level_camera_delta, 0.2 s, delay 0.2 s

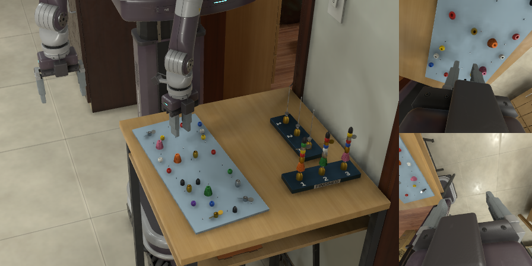R -355 912 1381, 0 100 0, -94 0 -34, 94. L -46 1074 1445, 1 100 1, -78 1 -62, 30. Camera 1937, 0 60 80, 100 -1 0

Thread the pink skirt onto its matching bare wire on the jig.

R500500500500500500500 L493499498500498500500
